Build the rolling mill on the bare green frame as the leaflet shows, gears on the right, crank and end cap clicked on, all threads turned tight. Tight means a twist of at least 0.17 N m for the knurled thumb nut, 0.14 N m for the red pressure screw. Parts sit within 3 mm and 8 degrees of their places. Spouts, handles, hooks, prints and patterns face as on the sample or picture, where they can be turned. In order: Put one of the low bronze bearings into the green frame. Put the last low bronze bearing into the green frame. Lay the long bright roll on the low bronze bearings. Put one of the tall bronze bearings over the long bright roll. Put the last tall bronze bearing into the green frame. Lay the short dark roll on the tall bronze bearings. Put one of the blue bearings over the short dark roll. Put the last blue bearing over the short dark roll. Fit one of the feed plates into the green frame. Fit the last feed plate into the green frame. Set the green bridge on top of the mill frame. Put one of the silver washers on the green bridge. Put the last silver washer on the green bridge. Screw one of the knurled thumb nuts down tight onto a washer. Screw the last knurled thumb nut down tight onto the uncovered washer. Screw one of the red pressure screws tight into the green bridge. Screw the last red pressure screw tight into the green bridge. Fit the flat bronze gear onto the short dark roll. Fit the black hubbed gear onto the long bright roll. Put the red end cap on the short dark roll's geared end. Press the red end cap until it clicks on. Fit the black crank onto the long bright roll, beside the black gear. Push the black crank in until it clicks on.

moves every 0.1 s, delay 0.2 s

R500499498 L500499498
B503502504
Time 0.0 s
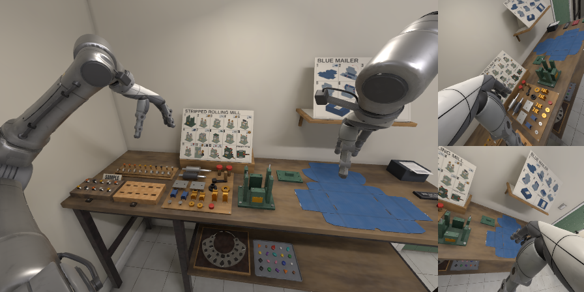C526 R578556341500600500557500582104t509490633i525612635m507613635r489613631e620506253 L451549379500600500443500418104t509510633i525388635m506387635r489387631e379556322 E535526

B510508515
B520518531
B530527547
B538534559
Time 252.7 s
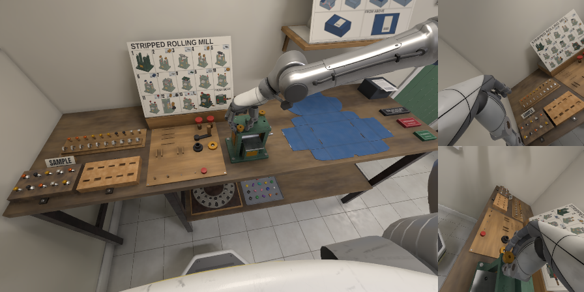C551 R522608356501600501400501509027t515529635i526572635m507573634r489545563e618519320 L360540305500600500516500401104t509510633i525388635m506387635r489387631e348547215 E491551

R500499498499444500500r500500504
R499498498499441500500t500502500i499499500r500500503
R499499498499440499500t501504500i499496500m500496500e455520530
R500499499499441499500i500495500m500495500r500500501
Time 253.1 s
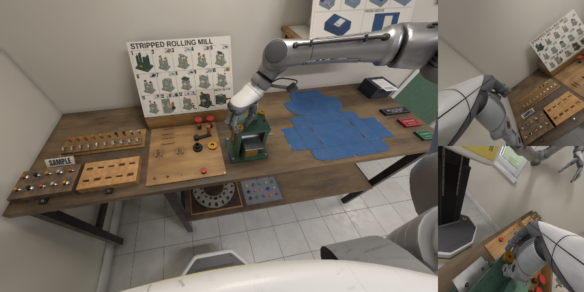C551 R521607356500600501417500444026t515529634i526571635m507572635r489543570e613532327 L360540305500600500516500401104t509510633i525388635m506387635r489387631e347547215 E491551

R501499499499441499500t501504500i500495500m500495500e449509525
R501499499500442498500t500499500i500499500m500495500
R501499499500474498500t500502499i499498499m500499499
R502500499500518498500t501511497i499494498m500496498r500501498e508499497
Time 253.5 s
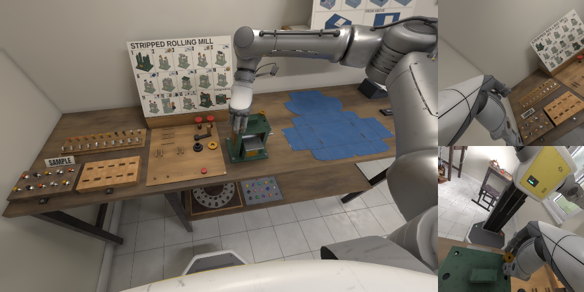C551 R521607356498600500486499401019t515532634i526567636m507567636r489543571e596538337 L360540305500600500516500401104t509510633i525388635m506387635r489387631e348547214 E491551

R504500500500548499500t502520494i498490497m500494497r500500497
R504500499500558500500t502522494i498489497m500492497r500500497e544492479
R504500499500560500500t502522492i498488496r500500497e546490475
R503499498500560500500t502521493r500500497e544484472
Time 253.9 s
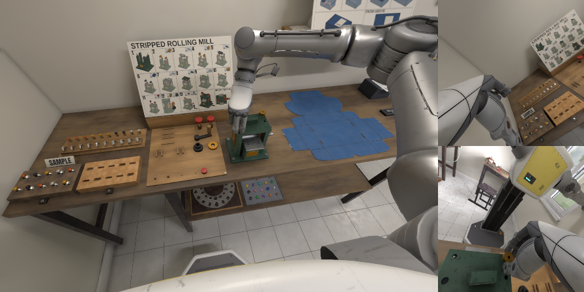C551 R521607356500600500461500408017t516533634i525567635m507565635r489544569e597538337 L360540304500600500516500401104t509510633i525388635m506387635r489387631e348547214 E491551

R503500498500559500500t502521493m499492496r500500497
R503500498501558500500t501521493r500500497e529472473
R503500498501552500500t501521493r500501497e519468477
R502499498501543501500t501520493m500492497r500501497
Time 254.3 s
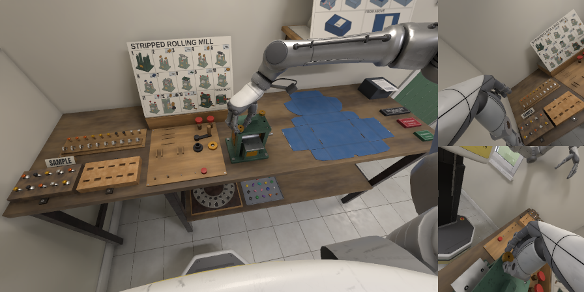C551 R521608356501600500406501467016t516534634i526567635m507565634r489544565e614532327 L360540304500600500516500401104t509510633i525388635m506387635r489387631e348547215 E491551

R502500497500536502500t501520493r500501497
R501500496500536501500t501520493r500501498e518522491
R501500496500541500500t501520493r500501499e519548495
R501500496501547500500t501520493r500502499e513551500
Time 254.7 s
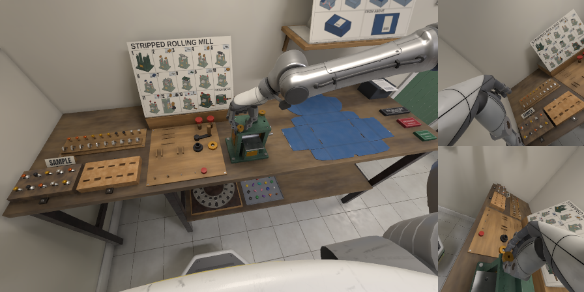C551 R522607357501600499403501525016t516534634i526568636m507565635r489545561e620522319 L360540305500600500516500401104t509510633i525388635m506387635r489387631e348547215 E491551

R501500497502553501500t501520493e497540509
R500499497502557501500t501519493
R499499498501559501500t501519493
R499500498501556500500t500516494i498488496m500493497e457516534
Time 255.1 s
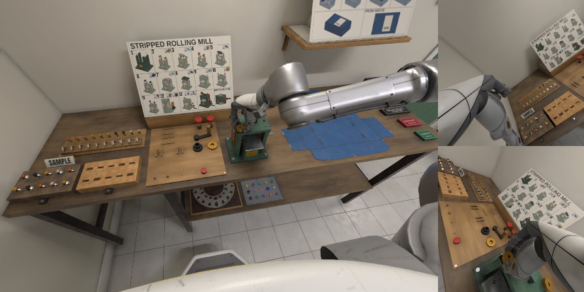C551 R522607356501600499441501580016t516535634i526568636m507566635r489547560e624539319 L360540305500600500516500401104t509510633i525388635m506387635r489387631e347547215 E491551

R499499498501522500500t500507498i499495499m500497499
R499499499501478499500t500501500i500501500m500501500
R501499498500450500500t500501500e533486473
R502499498500442500500t500501500i500502500m500501500
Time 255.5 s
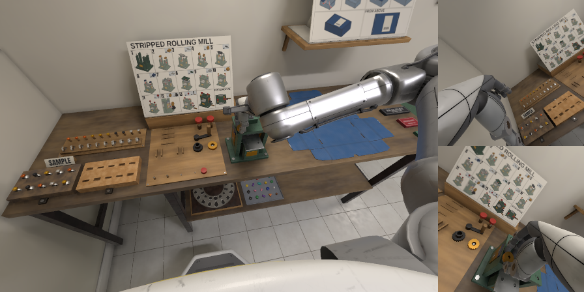C551 R522607356500600499486501599017t516533634i526568636m507566635r489547560e614545328 L360540305500600500516500401104t509510633i525388635m506387635r489387631e348547214 E491551

R501499498500445501500t500499500m500501500
R500500499500450501500t500498500i500501500m500502500e506469489
R500499499500455501500t500497500i500502500
R501498500500458501500t500499500m500501500
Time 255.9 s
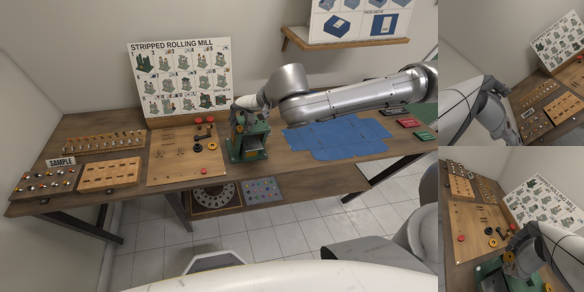C551 R521608356501600500421501561021t516533634i526571636m506569635r489547560e624539319 L360541305500600500516500401104t509510633i525388635m506387635r489387631e347548215 E491551

R501497501500461501500
R501499501500461500500e487507514
R501499499499455500500t500499500m500501500r500498504
R501500498499447500500i500499500r500497507
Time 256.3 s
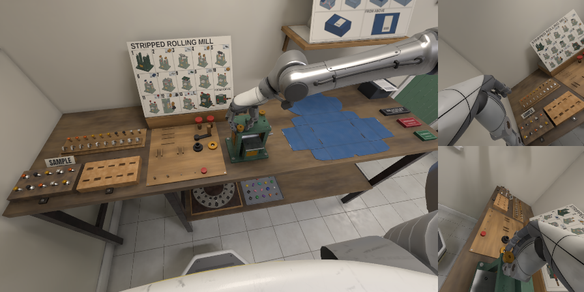C551 R522607357500600501400500508024t515531634i526573636m506570635r489547560e621525319 L360540305500600500516500401104t509510633i525388635m506387635r489387631e348547215 E491551

R499499498499442500500r500497507
R499499498499441499500t500501500i500497499m500499500r500499507
R500499498499441499500t501503500i500494499m500495500e451517531
R501499498499440499500i500494500r500500503
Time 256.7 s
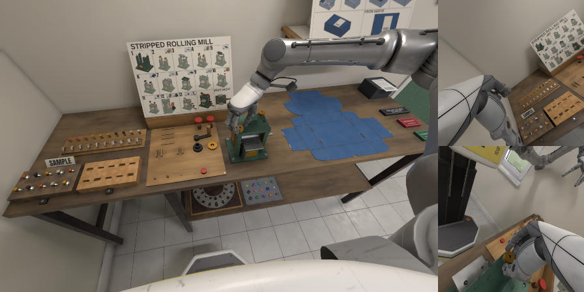C551 R521608356499600501421500439025t515530634i526572636m506571635r489544567e613536328 L360540305500600500516500401104t509510633i525388635m506387635r489387631e347547215 E491551

R501500498500440498500t500503500m500495500e449509524
R501500499500448498500t499500500i499500500m501500500
R502500499500486498500t501509498i499497499m500497499r500500499
R503500499500529498500t502517495i498492497m500494497r500500497e516498494
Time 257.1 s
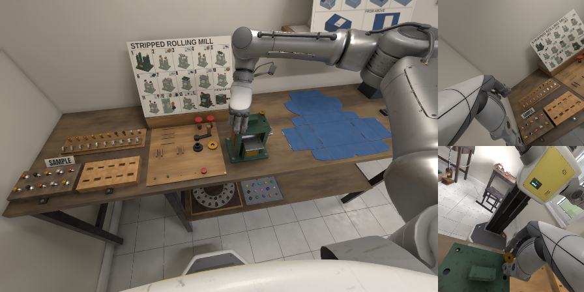C551 R521607356498600500491500400019t515531634i526567636m506566635r489543571e595541338 L360540305500600500516500401104t509510633i525388635m506387635r489387631e348547214 E491551

R505500499500553499500t502522493i498489496m499491496
R505499499500558499500t502521493r500500497e544491478
R504499498500559500500t502522493i499488496m500491496r500500497e546489474
R503499498500559500500t502521493r500500497e544484471
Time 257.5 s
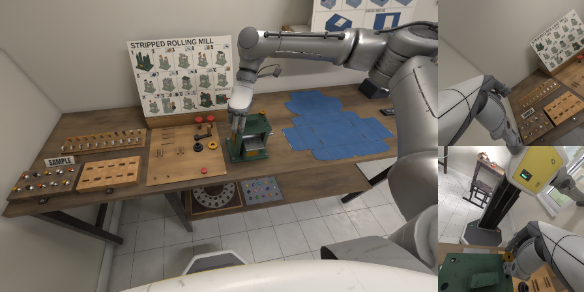C551 R521607356500600500455500411016t516533634i525567635m506565634r489543569e599540336 L360540304500600500516500401104t509510633i525388635m506387635r489387631e348547214 E491551

R503499498500559500500t501521493r500500497
R503500498500558500500t501521493r500501497e529473473
R503500497501552501500t501521493i497488496r500501497
R502499496501544501500t501521493r500501497
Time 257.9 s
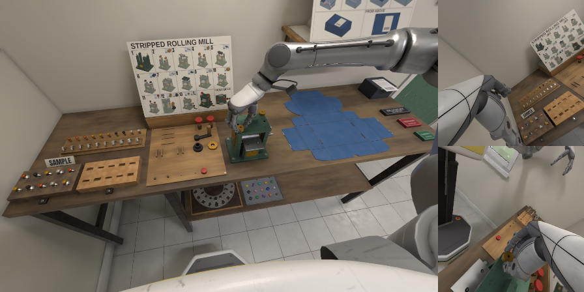C551 R521607357501600500404501473016t516534634i527567635m507565634r489544565e615534326 L360540304500600500516500401104t509510633i525388635m506387635r489387631e348547214 E491551

R501500495500539501500t501520493i497487496e517512488
R501500495500541500500t501521493r500501498e519539492
R501500496501546500500t501521493e512549498
R500499496501551501500t501521493m499491497r499502499
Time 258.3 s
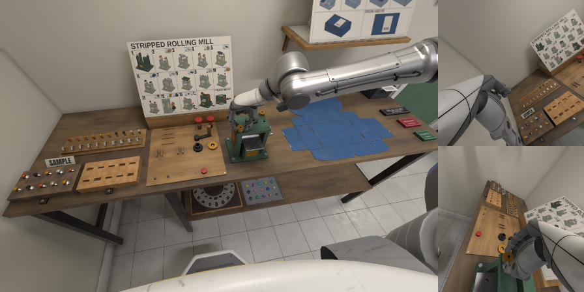C551 R522608356501600499406501534016t516534634i526567635m507565634r489545561e623528318 L360540305500600500516500401104t509510633i525388635m506387635r489387631e348547214 E491551

R500499497501556501500t501520493
R499499497501558500500t501520493
R499499498501560500500t501520493m500491496e456521536
R499499498502547500500t501520493
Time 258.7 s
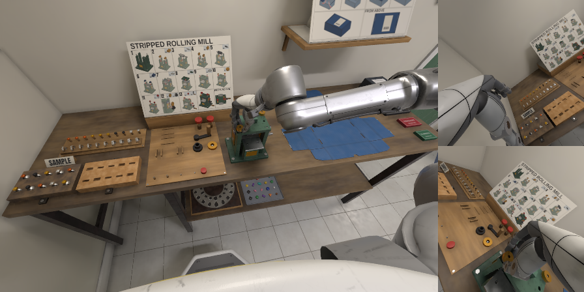C551 R521607356500600499452501588016t516535634i526568636m506565635r489547560e623544320 L360540305500600500516500401104t509510633i525388635m506387635r489387631e347547215 E491551

R499499498502525499500t501520493
R499498499501508499500t501521493
Rt501521493
Rt501521493
